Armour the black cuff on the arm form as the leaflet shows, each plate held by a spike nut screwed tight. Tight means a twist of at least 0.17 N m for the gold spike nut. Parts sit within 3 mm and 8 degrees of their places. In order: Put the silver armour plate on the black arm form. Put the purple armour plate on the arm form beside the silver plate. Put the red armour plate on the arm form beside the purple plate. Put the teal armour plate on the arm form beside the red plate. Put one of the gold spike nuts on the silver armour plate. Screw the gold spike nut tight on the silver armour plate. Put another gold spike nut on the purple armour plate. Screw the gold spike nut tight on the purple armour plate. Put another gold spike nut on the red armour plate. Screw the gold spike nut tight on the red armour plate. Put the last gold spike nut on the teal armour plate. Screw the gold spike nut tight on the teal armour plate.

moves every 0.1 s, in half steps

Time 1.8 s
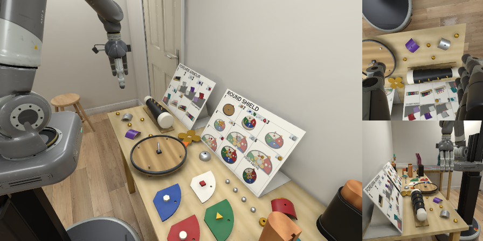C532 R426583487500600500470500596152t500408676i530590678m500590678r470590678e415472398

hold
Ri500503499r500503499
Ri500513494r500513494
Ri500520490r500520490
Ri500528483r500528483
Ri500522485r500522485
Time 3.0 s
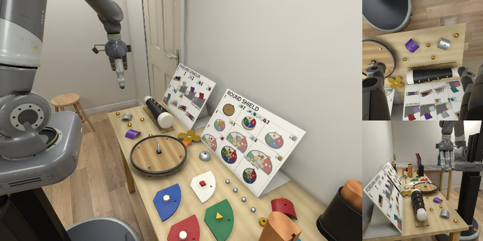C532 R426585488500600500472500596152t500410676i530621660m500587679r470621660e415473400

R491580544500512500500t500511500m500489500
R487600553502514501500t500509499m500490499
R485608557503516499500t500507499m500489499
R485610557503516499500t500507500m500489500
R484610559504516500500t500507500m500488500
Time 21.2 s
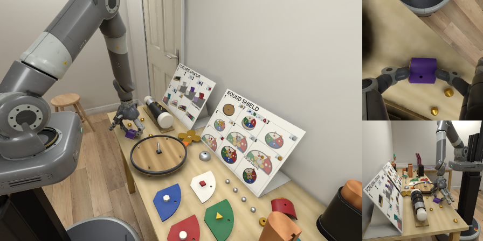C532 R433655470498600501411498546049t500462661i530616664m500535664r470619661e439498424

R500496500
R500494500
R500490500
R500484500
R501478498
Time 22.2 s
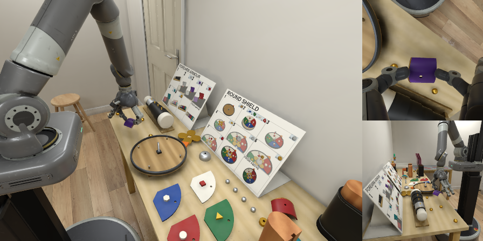C532 R434634472499600501417498556049t500462662i530616665m500535664r470619661e436486411

R521434536500570500500
R521456540498578499500
R520472539497578501500
R522482538499576502500
R522488538500576500500
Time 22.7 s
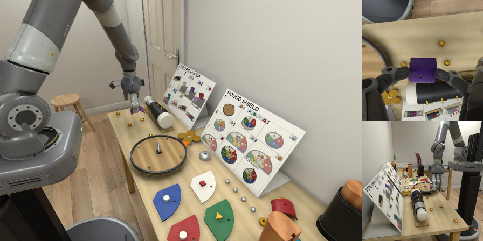C532 R439623481499600501468499595049t500462662i530616664m500535664r470620661e430484412

R522492538498576499500
R520496538498576499500
R522498538500576500500
R522498538501576498500
R522500538501576498500
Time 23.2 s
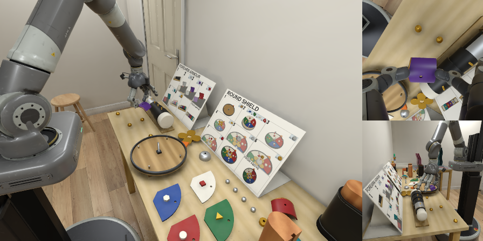C532 R445621492500600500541500591049t500462662i530616665m500535664r470620661e426488421

R520500539500576500500
R520500538500576500500
R523500537500576500500
R522500538500576500500
R522500538502576501500
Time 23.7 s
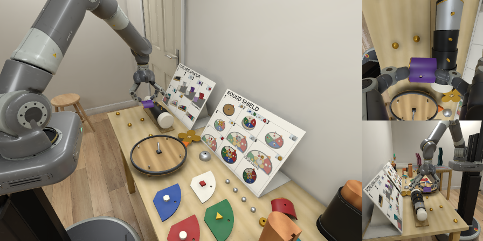C532 R452621504499600499595501531049t500462662i530616665m500535664r470620661e423495430

R522500538503576499500
R523500537501576498500
R520502538500576500500
R522504538502576501500
R522506538502576501500
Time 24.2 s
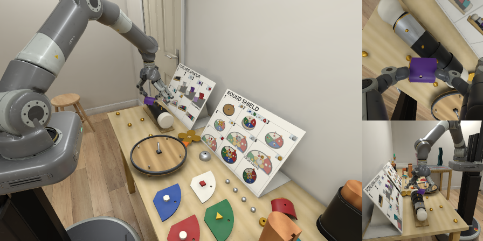C532 R458622515499600500591501458049t500462662i530616664m500535664r470620661e420504438

R521506536500574500500
R518508532501566498500
R515512529503556499500
R512516521503542499500
R509518513500528500500
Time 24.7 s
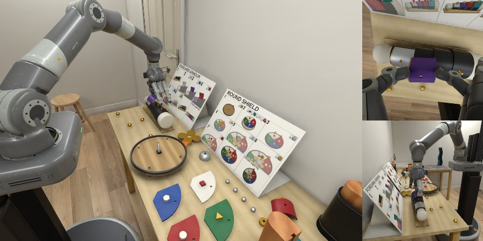C532 R463625523499600501552502415049t500462662i530616665m500535664r470620661e418514445

R504510506500514500500
hold
R498498499503500499500
hold
R500500500
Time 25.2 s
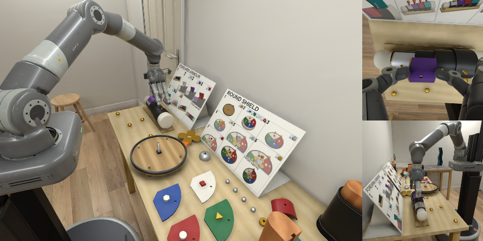C532 R463626524499600502546502411049t500462662i530616665m500535664r470620661e418515446

R502502501
R503512499496500505500
R504522500491500509500
R504526502492500507500
R502520501496500505500
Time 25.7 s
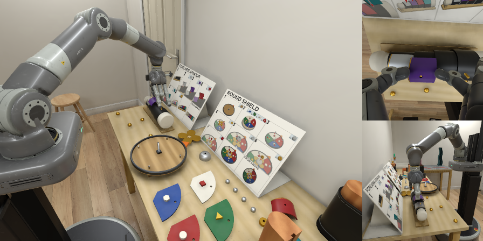C532 R464630525495600497546500411049t500462662i530616665m500535664r470620661e421522448

R500510500
hold
hold
hold
hold
R499500497
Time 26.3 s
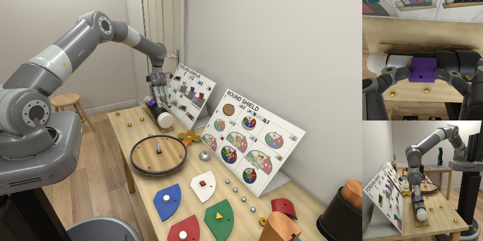C532 R464632525494600497546500411049t500462662i530616665m500535664r470620661e422523449

R499502497
R498506499
R500508500
R500510500
R500508500
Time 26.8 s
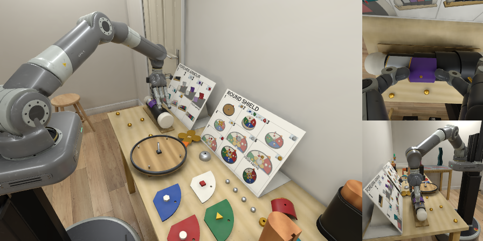C532 R464634524494600497546500411049t500462662i530616665m500535664r470620661e422524449

R500506500
R500504500
hold
Rr500504497
hold
Rm500497499r500502498
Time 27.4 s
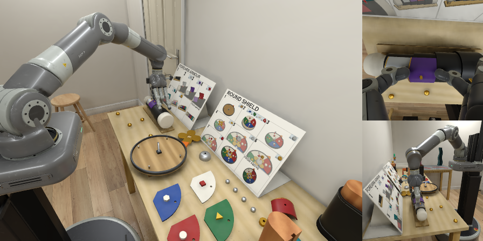C532 R464635524494600497546500411049t500462662i530616665m500535664r470623658e422525449

Rt500501500i500501500m500499500r500498502
Rt500499501i500501500m500501502r500497502
Rt500498503m500502504r500497502
Rt500496506m500504507
Rt500496506i500499501
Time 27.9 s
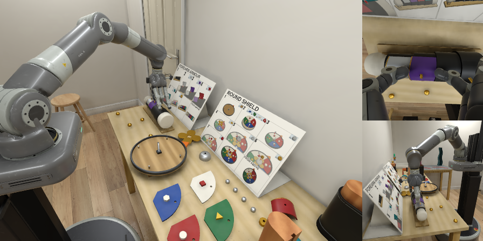C532 R464634525494600497546500411052t500459666i530617664m500534667r470619661e422524449

Rm500505506
Rm500507505
Rm500508505
Rm500509505
Rm500510504
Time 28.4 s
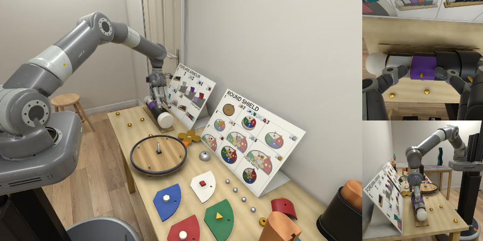C532 R464633525494600496546499411054t500457669i530616665m500535670r470619661e422524449

R500508496m500511504
R500506496
R500498496m500513504
R501492494m500513504
R502484496500500500500m500512503
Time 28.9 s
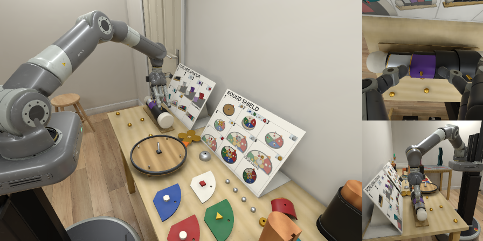C532 R464631524494600496546499411065t500457669i530616665m500545674r470619661e422523449

R501480498
R500486500t500499500i500504497m500496497r500503498
R500494500i500506495m500494496r500504497
Ri500506495m500494497r500504497
Ri500505495
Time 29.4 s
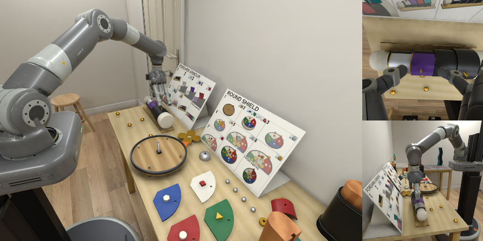C532 R464629524494600496546499411062t500456669i530621660m500542671r470623658e422522448

R502498495t500502497i500504496m500496494r500502498
R519494467500504500500t500504496m500499500r500501499
R536488435500508500500t500503500i500503497m500496500r500498502
R552482409500512500500t500500499i500505496m500499497r500501500
R558480395501512498500t500500499m500499499
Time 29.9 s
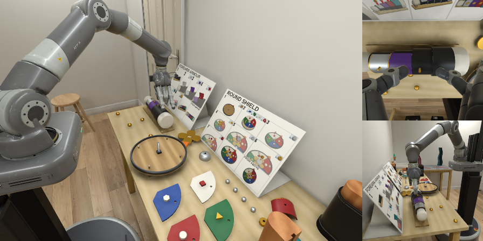C532 R471627512494600497541500409054t500460667i530620662m500538669r470624658e424512443

R560480391501512498500t500501500i500503497m500497499r500498502
R562478387500514500500t500499498i500503497m500500498r500500499
R563478388498514499500t500499500m500499499r500501499
R563480390498514499500t500502499i500502498m500497498r500499500
R561480389498514499500t500500498i500505496m500501499r500503497
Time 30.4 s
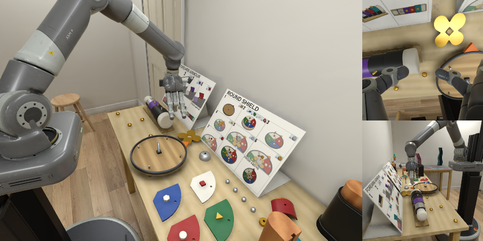C532 R490621478495600499528500404051t500461665i530620662m500535666r470620661e429497429

R561480389498514499500t500501499i500504496m500499499r500503497
R563480390500514500500t500499498i500505496m500503499r500503497
R563480390500512500500t500499499i500505496r500503497
R563480388499512497500r500503497
R561478389499514497500i500503497r500507494
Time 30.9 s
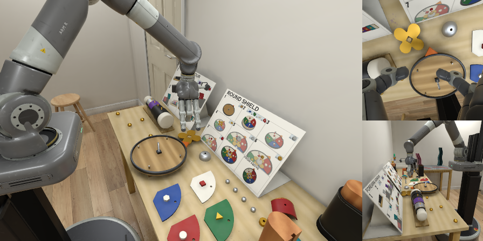C532 R507615447497600500515500401054t500461662i530624657m500538665r470618663e435489415

R561478389498514499500r500507494
R563480390498514499500r500505496
R563480390498514499500r500503497
R560480391500514500500
R561480389501512498500
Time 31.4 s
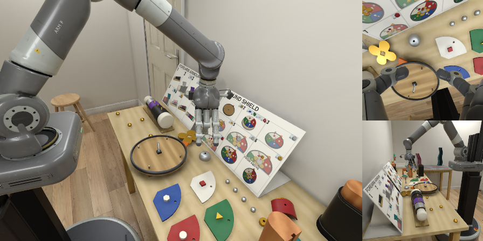C532 R524609416497600500502500400054t500460663i530625657m500538665r470624657e443487404

R563480390499512497500
R563480390498514499500
R563480390499514497500
R562480387499514497500
R561480389501514498500
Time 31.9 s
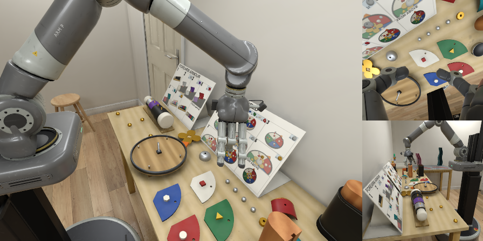C532 R541604385499600500489500401055t500460663i530625657m500538665r470625657e454489393

R562482392501514498500
R559482393498512499500
R552482405499510497500
R544486421499510497500
R535488437499508497500
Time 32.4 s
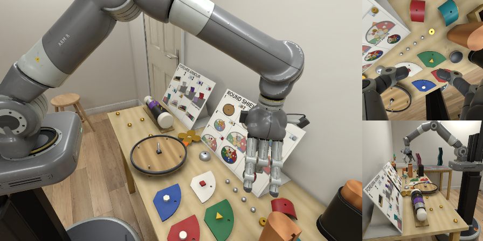C532 R555599361499600500479500402055t500460663i530625657m500538665r470625657e465496382

R528492451501506498500
R514496473500504500500
R503498493
hold
hold
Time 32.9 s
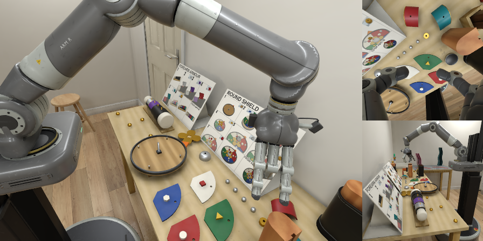C532 R559598354500600500476500403055t500460663i530625657m500538665r470625657e468499379

B501500500
B510500500
B524500500
B538500500
B544500500
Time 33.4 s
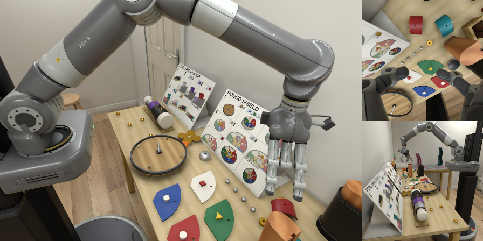C532 R568598357500600500476500403055t500460663i530625657m500538665r470625657e477498382

B541500500
B530500500
B514500500
hold
hold
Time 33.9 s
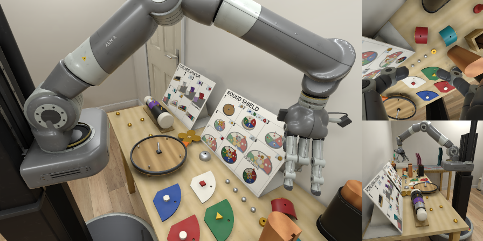C532 R580598361499600500476500403055t500460663i530625657m500538665r470625657e490499386

hold
hold
hold
hold
R535504496496504498500
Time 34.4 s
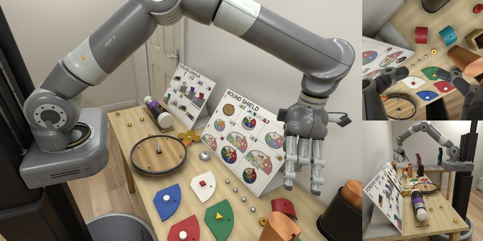C532 R580598361500600500476500403055t500460663i530625657m500538665r470625657e490498386

R569516494493506497500
R575554494493506497500
R562590495495506498500
R535612496497504497500
R512620499
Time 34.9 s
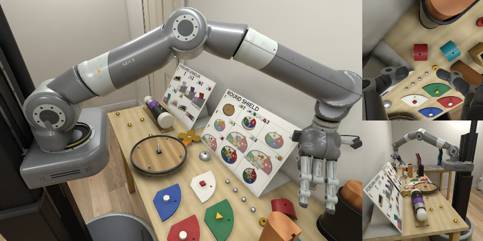C532 R596616359501600495471495404055t500460663i530625657m500538665r470625657e503519385

R499610502
R497594501499500497500
R498574499
R498552499
R500526500
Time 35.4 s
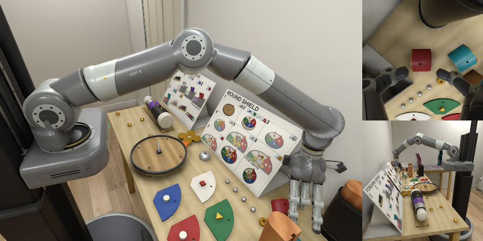C532 R596640359501600494471495404055t500460663i530625657m500538665r470625657e508529385

hold
R500498500
hold
R500504500
R500526500
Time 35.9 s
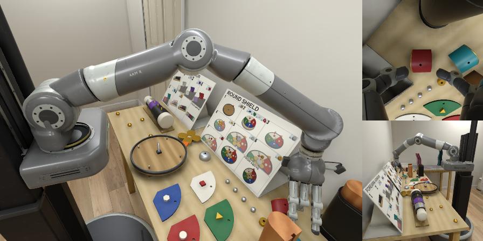C532 R596640359502600494471495404055t500460663i530625657m500538665r470625657e508530385

R501550498
R501558498
R501550498
R499534502
R499522502
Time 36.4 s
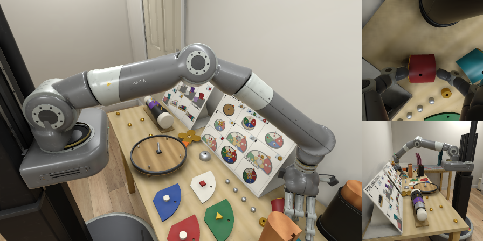C532 R596654359502600494471495404055t500460663i530625657m500538665r470625657e510538384

hold
R498502499
hold
R500500500
hold
R500502500
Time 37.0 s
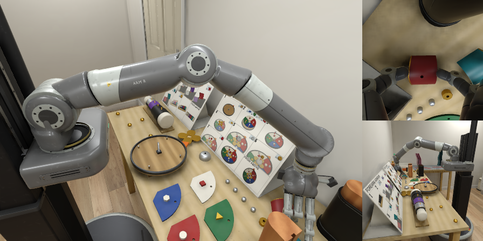C532 R596655359502600494471495404055t500460663i530625657m500538665r470625657e510539384

R500504500m500499500
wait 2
Rt500501500m500498500
Rt500503499i500497503m500494499r500497503
Rt500504499i500493506m500493498r500493506
Ri500493506r500493506
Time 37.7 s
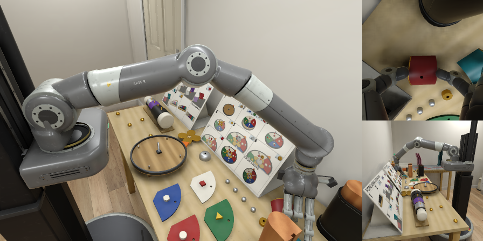C532 R596655359502600494471495404052t500461662i530621660m500537664r470621660e510539384

Ri500493506r500493506
Ri500492506m500495499r500492506
Rt500504499i500494504r500494504
Ri500497502r500497503
Ri500497502r500495504
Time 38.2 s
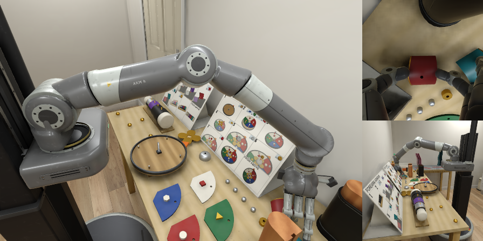C532 R596655359502600494471494404051t500462662i530613667m500536664r470616664e510539384

Rt500503499i500502499r500501500
Ri500505497m500495498r500505496
Rr500502499
Ri500502499r500502499
Ri500502499r500502499
Rm500495499
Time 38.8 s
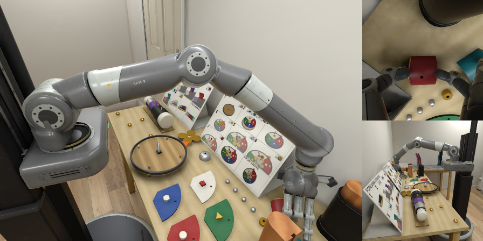C532 R596655359502600494471495404050t500462661i530616664m500536663r470619662e510539384

Rr500502499
Ri500502499r500504496
hold
hold
R500500500
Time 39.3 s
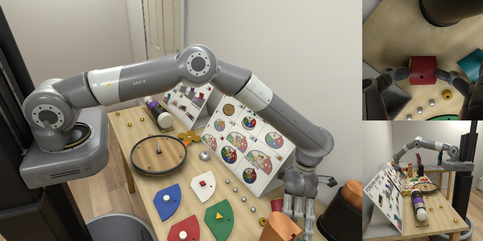C532 R596655359502600494471495404050t500462661i530618662m500536663r470619662e510539384

R500496500
R500494500
R500490500i500504496r500502498
R500484500
R500476500i500504496r500502498
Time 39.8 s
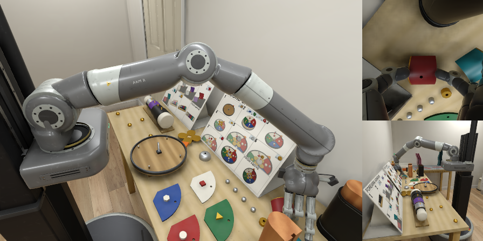C532 R596652359502600494471495404050t500462661i530621660m500535663r470616664e510537384

R500462500r500502498
R500442500i500501500r500502498
R500412500i500500501r500502499
R498390499i500501499r500502499
R500378500
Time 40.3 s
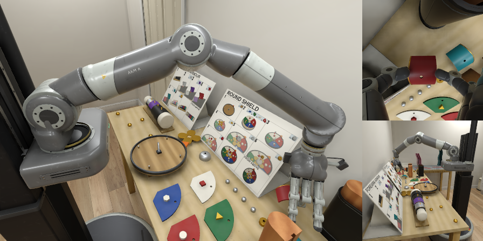C532 R596636359503600494471495404050t500462661i530624658m500535663r470614666e506525385

R500374500
R500372500
R497374501501498503500
R487380514
R471396531499496502500
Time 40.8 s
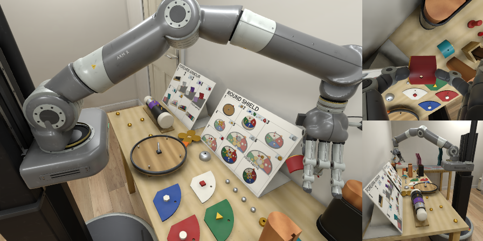C532 R596602360503600495472496404050t500462661i530620661m500535663r470613667e498510385

R446438561500490500500
R425482585502486501500
R416508594501486503500
R414518593501486503500
R414520593501486503500
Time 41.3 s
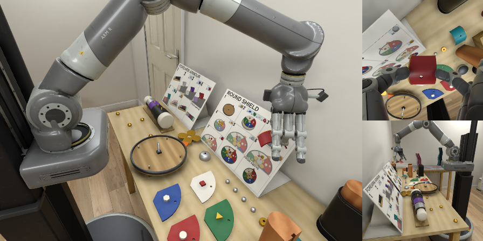C532 R578592380504600496482497402050t500462661i530620661m500535663r470613667e480492396

R414520593501488503500
R416520594502488501500
R417520592502486501500
R415518591499486502500
R415518591499486502500
